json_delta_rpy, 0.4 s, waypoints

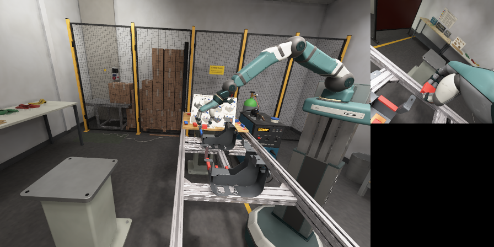R 690 -336 232, 3 5 -100, 83 -56 0, 23, tips 15 29 124, 21 66 125, 4 67 125. Base. Camera 1233 258 517, -54 -77 -34, -83 55 5

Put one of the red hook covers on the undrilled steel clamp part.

{"arm": {"position": {"x": 4.8, "y": 0.4, "z": -71.1}, "rotation": {"roll": 0.4, "pitch": -0.3, "yaw": -0.5}, "grip": 0.08, "thumb": {"thumb_x": 2.1, "thumb_y": 19.0, "thumb_z": -6.0}, "index": {"index_x": -1.2, "index_y": -12.2, "index_z": -3.9}, "middle": {"middle_x": 0.4, "middle_y": -7.4, "middle_z": -2.9}}}
